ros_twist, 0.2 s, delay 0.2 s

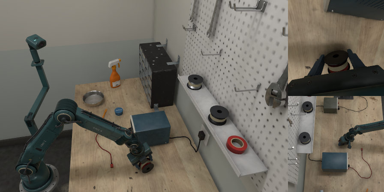R 519 -27 35, 27 8 -96, 92 28 28, 67. Camera 381 -632 977, 17 76 -63, 98 -21 0

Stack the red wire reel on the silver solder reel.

twist: {linear: {x: 0.010, y: 0.005, z: 0.138}, angular: {x: 0.01, y: -0.29, z: -0.34}}
gripper: {position: 0.056}
